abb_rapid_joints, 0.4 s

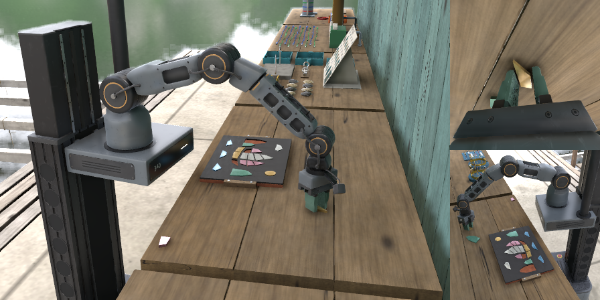R joints -3 65 66 0 50 37, 635 33 837, 0 0 -100, -57 -82 0, 26. Torso joints 554. Base. Camera 884 -1187 1506, -36 85 -38, 92 39 -2
MoveAbsJ [-3.2,65.1,65.6,0.4,49.5,37.4], vmax, fine, tool0;
g_MoveTo 26.0;
Set_torso [553.8];
Set_base [0.0,0.0,0.0];

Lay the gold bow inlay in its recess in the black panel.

g_MoveTo 19.0;
Set_base [-0.1,0.0,0.0];
